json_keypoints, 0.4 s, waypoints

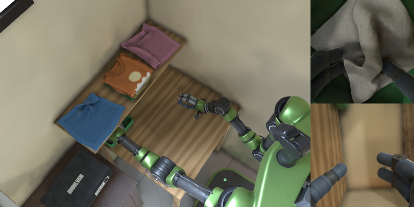R 579 -182 930, 96 26 -4, 4 0 100, 40, tips 0 -30 145, 12 28 146, -12 28 147. L 816 135 828, 10 0 -100, 51 -86 5, 51, tips 0 34 145, 12 -34 147, -12 -33 147. Base. Camera 187 497 2493, 29 -34 -90, -81 -58 -4
{"right": {"points": [462.8, -213.7, 934.6, 577.4, -182.3, 900.0, 579.7, -182.1, 960.4], "thumb": [0.0, -29.5, 145.3], "index": [11.5, 27.8, 146.4], "middle": [-11.5, 28.2, 146.5]}, "left": {"points": [803.7, 135.5, 947.7, 833.6, 104.8, 830.1, 797.8, 165.6, 826.4], "thumb": [0.0, 34.2, 145.3], "index": [11.5, -33.7, 146.9], "middle": [-11.5, -33.4, 146.7]}, "base": [0.0, 0.0, 0.000]}

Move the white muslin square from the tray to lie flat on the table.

{"right": {"points": [462.9, -213.8, 934.6, 577.5, -182.4, 899.7, 579.8, -182.1, 960.6], "thumb": [0.0, -29.5, 145.4], "index": [11.5, 28.3, 146.4], "middle": [-11.5, 28.3, 146.7]}, "left": {"points": [803.7, 136.4, 946.4, 830.8, 110.6, 828.5, 800.7, 161.8, 825.4], "thumb": [0.0, 28.3, 145.3], "index": [11.5, -26.5, 147.0], "middle": [-11.5, -27.0, 146.7]}, "base": [-0.1, 0.0, 0.000]}
